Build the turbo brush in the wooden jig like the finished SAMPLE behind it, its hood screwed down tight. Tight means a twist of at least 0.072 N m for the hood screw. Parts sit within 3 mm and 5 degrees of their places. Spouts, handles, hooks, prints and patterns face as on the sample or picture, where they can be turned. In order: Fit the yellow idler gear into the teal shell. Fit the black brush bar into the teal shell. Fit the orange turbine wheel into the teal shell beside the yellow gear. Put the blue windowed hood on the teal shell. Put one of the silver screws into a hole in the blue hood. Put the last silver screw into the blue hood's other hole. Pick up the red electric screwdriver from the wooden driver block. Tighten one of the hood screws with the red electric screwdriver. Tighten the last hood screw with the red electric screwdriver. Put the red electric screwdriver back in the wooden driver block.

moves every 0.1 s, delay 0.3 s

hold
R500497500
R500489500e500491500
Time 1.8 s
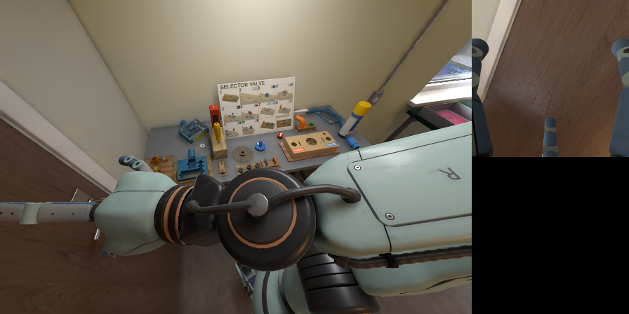C551 R449554274406529519480497402142t500418647i571541647m429541647e593519268

R500482500e500481499
R500481501500500500500e499476499
R500487501e499481499
hold
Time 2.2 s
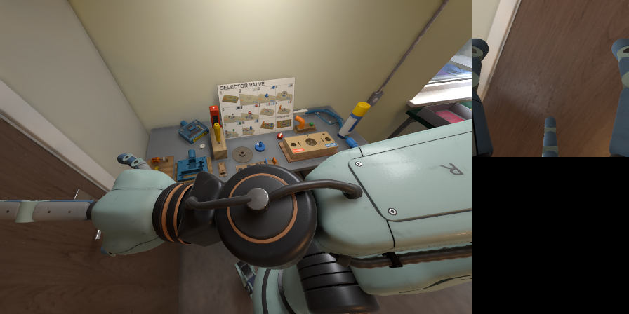C551 R449553274406528519480497402142t500418647i571541647m429541647e593520269

hold
hold
hold
hold
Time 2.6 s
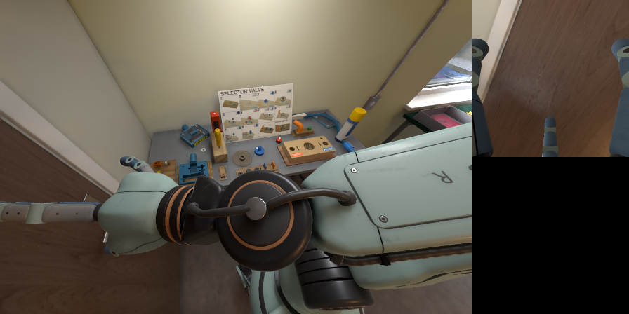C551 R449555274406529518480497402142t500418647i571541647m429541647e593519268

hold
B507498508
B521494522
B536491538
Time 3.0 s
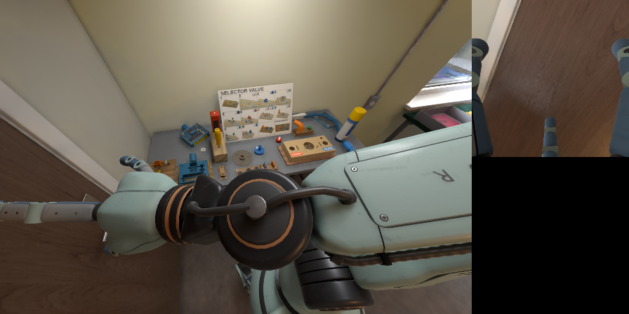C551 R449555275406528519480497402142t500418647i571541647m429541647e593519269

B547489550
B553487557
B554487557
B549489553
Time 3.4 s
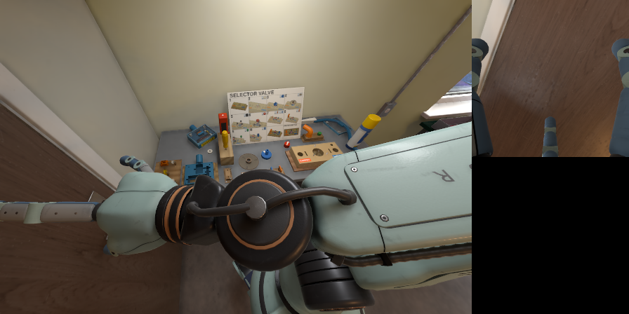C551 R449555275406528519480497402142t500418647i571541647m429541647e593519266

B539491543
B526494528
B510497511
hold
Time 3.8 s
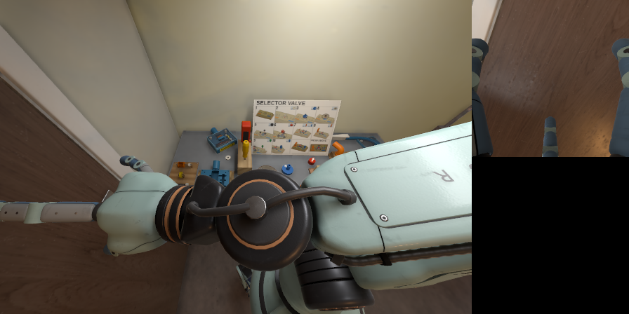C551 R449555274406528519480497402142t500418647i571541647m429541647e593519265

hold
hold
hold
hold
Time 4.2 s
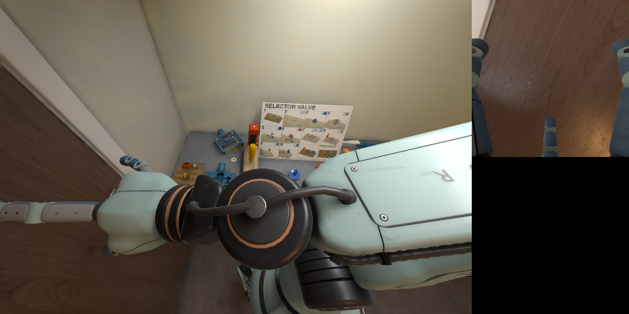C551 R449555275406528518480497402142t500418647i571541647m429541647e593519269

hold
hold
hold
hold
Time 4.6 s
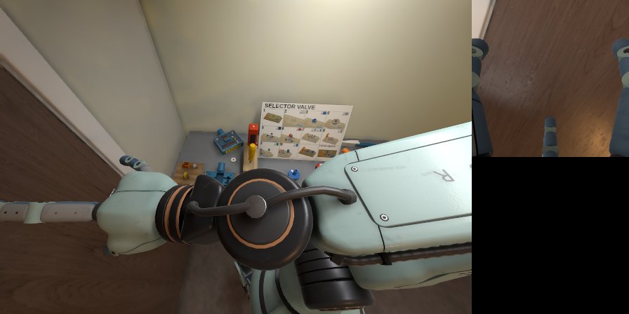C551 R449555275406528518480497402142t500418647i571541647m429541647e593519269

R499504506497503499500t500512500i490494500m510494500
R498508512495506498500
R497513519492510497500t500511500i491495500m509495500
R496517524489513496500t500507499i491495499m509495499
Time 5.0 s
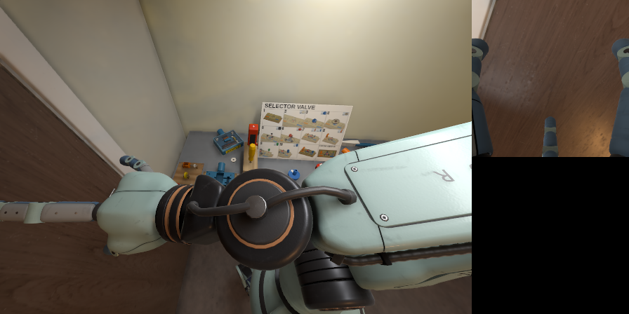C551 R449555275406529519479497402142t500418647i570541647m429541647e593519269

R496518527488515496500t500506500i491495500m509495500
R496519527489515496500t500505500i491495500m509495500
R496519525489515496500t500506500i490494500m510494500
R496519525489516497500t500507500i490494500m510494500
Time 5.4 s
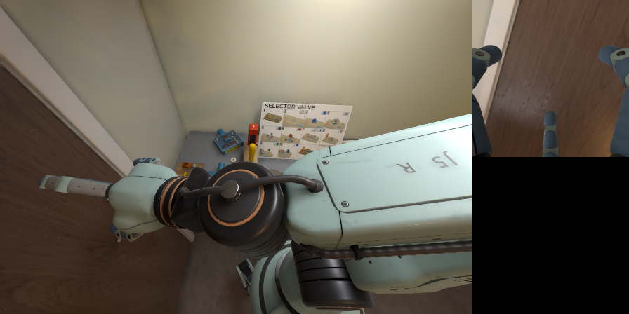C551 R448561284411536529464485408116t500433647i557533647m443533647e588516266

R496519525489515497500t500508500i490494500m510494500
R496519525489515497500t500508500i490494500m510494500
R496518524489516497500t500508500i490494500m510494500
R496518523489516497500t500508500i489494500m511494500
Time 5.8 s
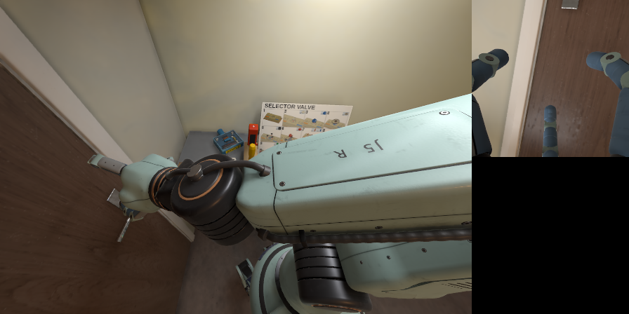C551 R446570296422547541443472423093t500441647i546526647m454526647e579512263

R496519523489516498500t500508500i490495500m510495500
R496519523490516498500t500511500i495497500m505497500
R496519522490516498500t500512500i496498500m504498500
R496519522490516499500t500512500
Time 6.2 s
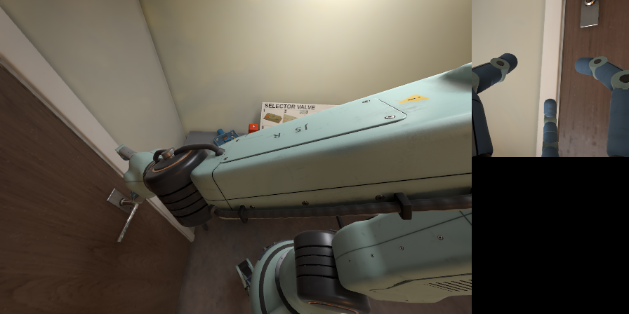C551 R445579307434558549426463444069t500451647i534519647m466519647e567508263

R496519522490516499500t500507498i488493496m512493496
R497519521491516499500t500504500i499500500m501500500
R497520520491516499500
R497520520491516500500
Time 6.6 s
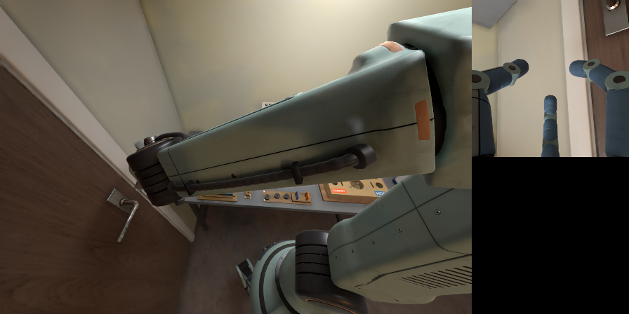C551 R444588317448567553415458469052t500465647i529517647m471517647e554507265

R496520520491517500500
R496519519491517500500
R497519518491517500500i501500500m499500500
R497520518491517500500
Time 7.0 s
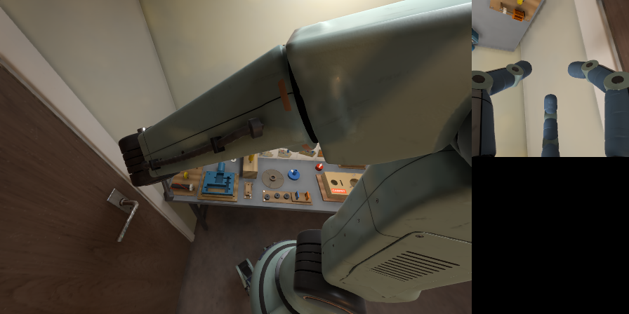C551 R443597326462575554410456497049t500467647i527516647m472516647e541507269

R497520518491516501500
R497520518492517501500
R497521517492517501500
R497521516492517501500
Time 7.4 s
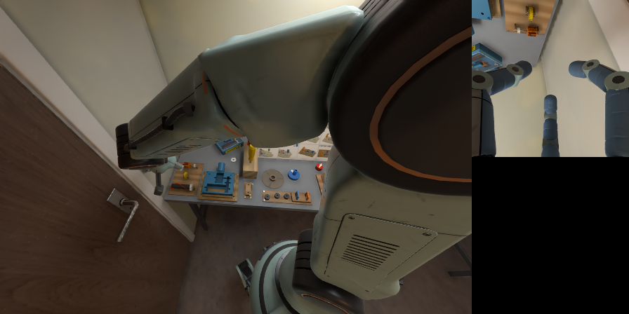C551 R442606333476583551413458526050t500467647i528517647m472517647e529510274

R497520515492517502500
R498520515491517502500
R498521514491516502500
R498521514492516501500
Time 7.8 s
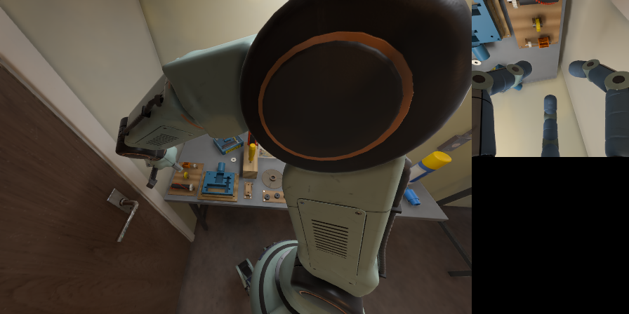C551 R441615341487588545424462553050t500467647i529517647m471517647e518514280

R498521514492517501500
R498521513492517502500
R498521512492517502500
R498521511492517502500
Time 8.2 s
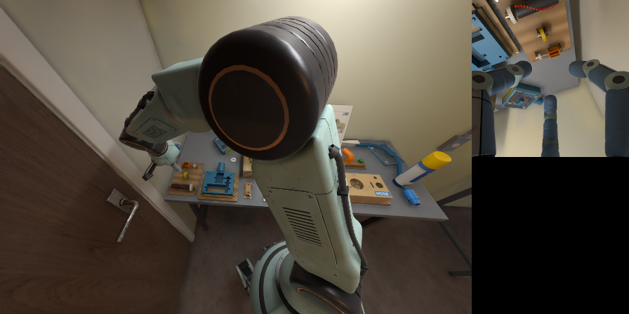C551 R440625347495594535442469575050t500467647i529517647m471517647e509520287

R498522511492517502500
R499522511492516502500
R499522511491516502500
R499522509491516502500
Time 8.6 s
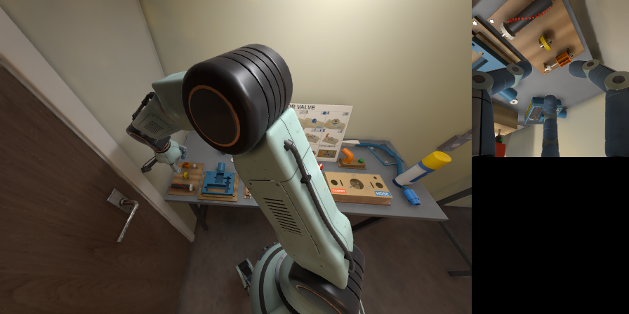C551 R439634351500597523464478591050t500467647i529517647m471517647e502527295

R499523509491516502500
R500522508492516502500
R500518506493513502500
R500513504495510501500
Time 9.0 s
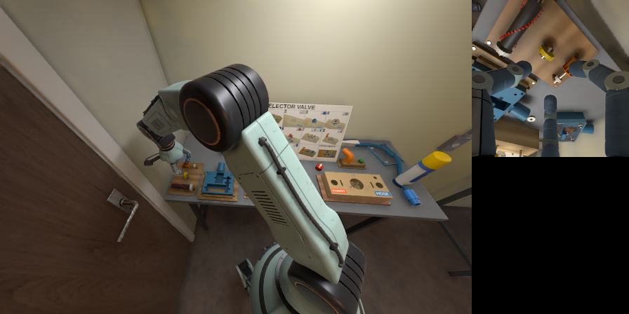C551 R439644355501600510489491599050t500467647i529517647m471517647e498535303

R500507502497505501500
R500504500
hold
hold
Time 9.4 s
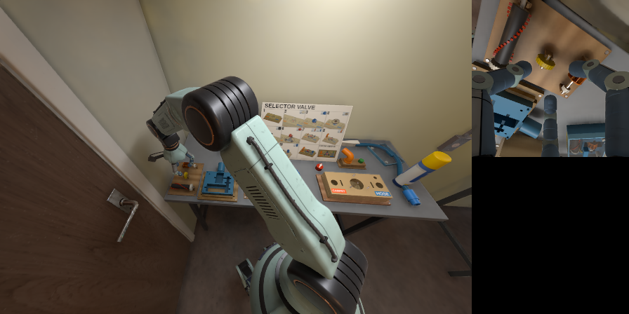C551 R439651357500600500507500600050t500467647i529517647m471517647e495542309

hold
R501508501
R502516503
R502517503
R501515502
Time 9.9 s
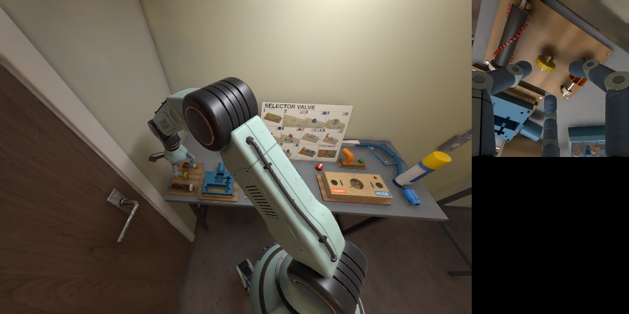C551 R439652357500600500507501600050t500467647i529517647m471517647e495543309

R501513501
R501511500
R500506500
R500502500
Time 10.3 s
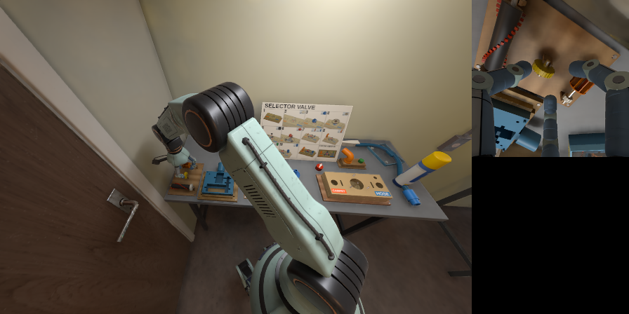C551 R439659358500600499507501600050t500467647i529517647m471517647e494546311

hold
R500500500500501500500t500506500i495497500m505497500
hold
Rt500506500i495497500m505497500
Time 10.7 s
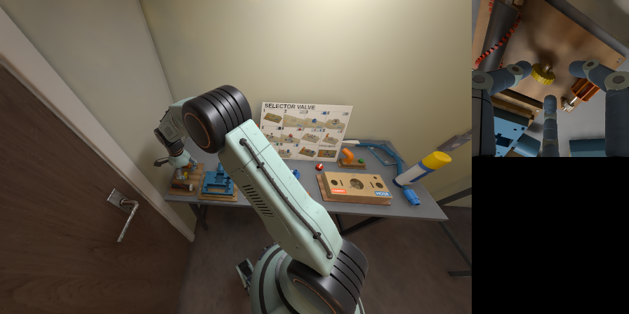C551 R440662358500600500507500600050t500467647i529517647m471517647e493548312

Rt500506500i495497500m505497500
Rt500501500i495497500m505497500
Ri495497500m505497500
Ri495497500m505497500
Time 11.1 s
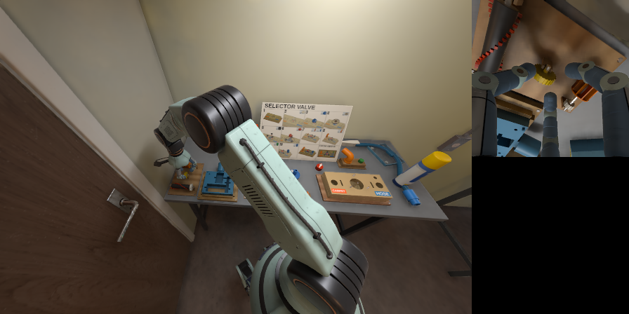C551 R440662358500600499508501600039t500473647i524514647m476514647e493548312

Ri495497500m505497500
Ri495497500m505497500
Ri495497499m505497499
R500500500i495497499m505497499
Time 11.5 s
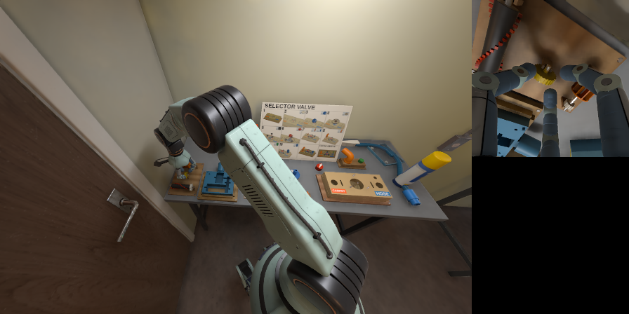C551 R440662358500600499508501600030t500472647i518511647m482511647e493548312

Ri495497500m505497500
hold
Ri496498500m504498500
Ri495497500m500500499
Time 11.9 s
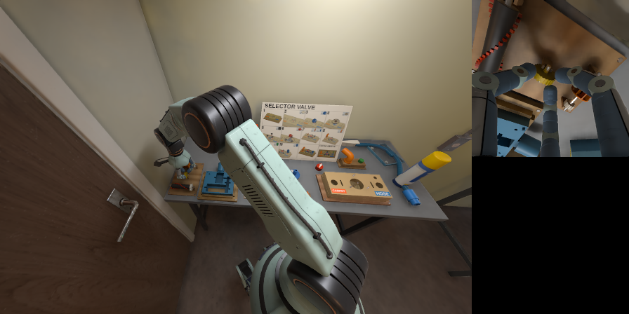C551 R440662358500600499508501600021t500472647i512507646m488507646e493548312

hold
Rt500504499i497498498m504497498
Rt500507498i494497496m509495496
Rt500508497i493496495m510494495
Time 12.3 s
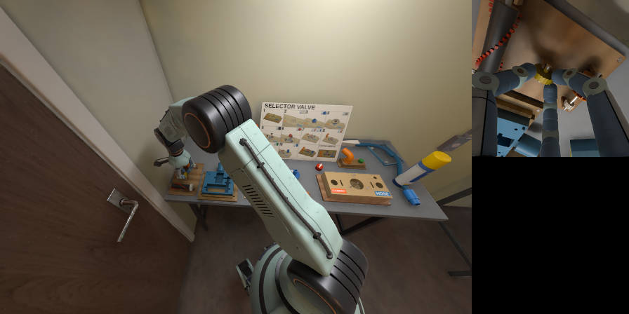C551 R440662358500600500508500600018t500472647i509505647m489506647e493548312

hold
Rm508495496
hold
hold
R500491500
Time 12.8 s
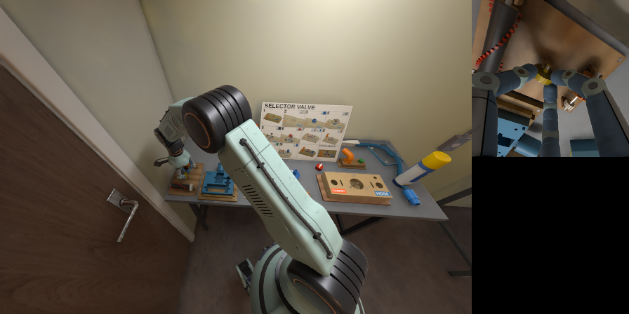C551 R440662358500600500508501600015t500474647i508505647m490506646e493548312

R502481500
R512473497
R524471494
R538480491
R548493489i492496495m508494496
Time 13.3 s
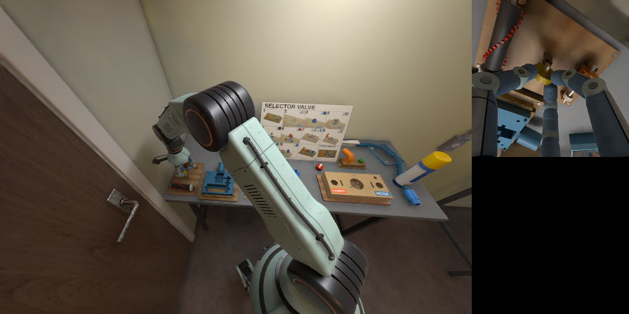C551 R441656358500600500508500600015t500474647i508505647m491506647e494545311

R553499488
R553500488t500508498i492495495m509494495
R553500487500499499500t500506498i494497497m507495496
R553500487t500504499i495497498m507497497
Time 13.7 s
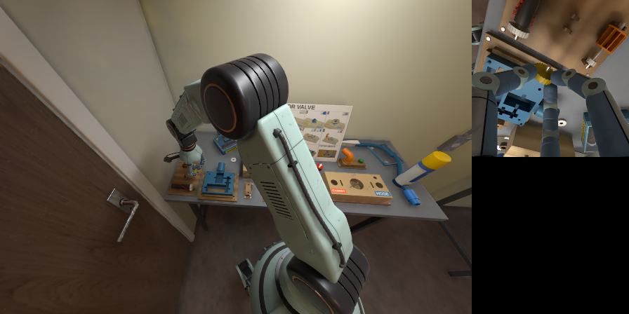C551 R458649354499600500508500600015t500474647i507505646m490506647e505533307

R549500488t500502499i494498497m508498496
R543502490t500501502i498501502m503501501
R528508494m503501501
R512512498t500501502
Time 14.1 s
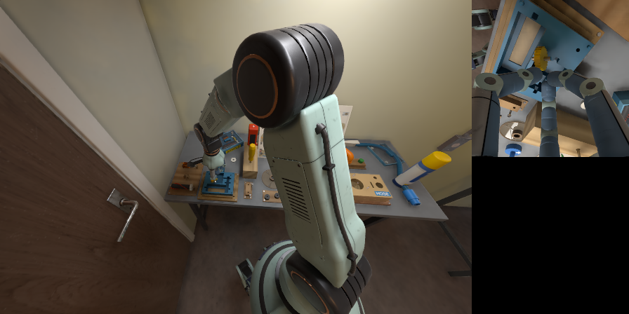C551 R481649349499600500507500600005t500481645i505501645m493502645e517524302

R503509500t500504501
Rt500505500m504499499
Rt500506500
Rt500506500
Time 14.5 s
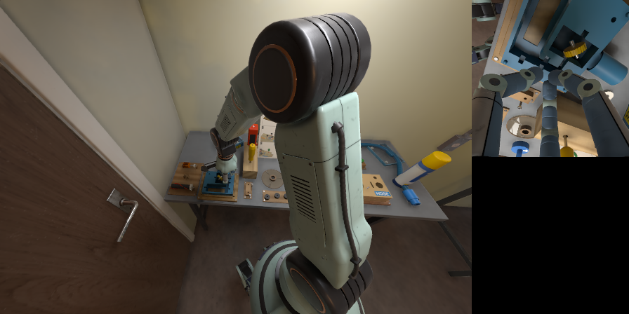C551 R492653346500600500507500600005t500482647i506502648m493503648e522521301

R500500500t500505500
Rt500506500
Rt500506500
Rt500503498i495498497m506498497
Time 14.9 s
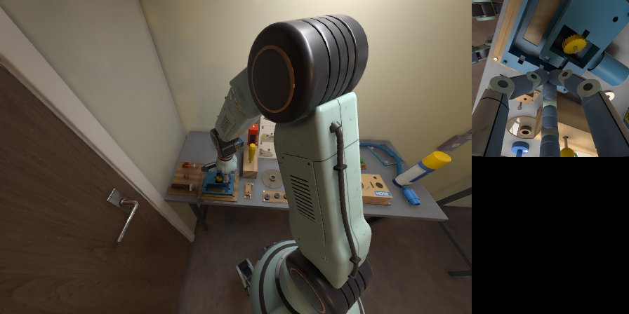C551 R492653346500600500507500600001t500489647i506502648m493503648e521522302

Rt500505497i493496496m508496496
hold
hold
hold
